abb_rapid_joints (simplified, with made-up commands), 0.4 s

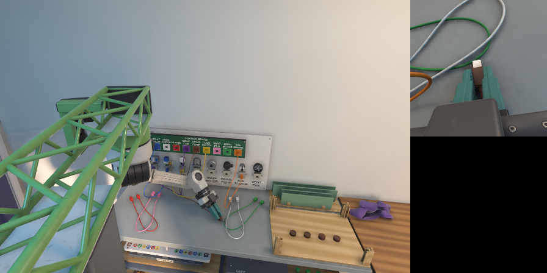R joints -24 59 114 81 -111 -53 90, 615 -320 22, -48 -52 -71, -73 68 0, 15. Torso joints 537. Base. Camera -387 -212 930, 91 -4 -42, -4 -100 0
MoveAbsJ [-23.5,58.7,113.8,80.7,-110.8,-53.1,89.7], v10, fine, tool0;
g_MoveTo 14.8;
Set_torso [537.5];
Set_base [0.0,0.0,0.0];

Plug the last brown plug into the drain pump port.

MoveAbsJ [-25.5,63.3,116.5,92.5,-106.5,-43.8,68.5], v150, fine, tool0;
g_MoveTo 0.0;
Set_torso [538.6];
Set_base [0.1,0.0,0.0];
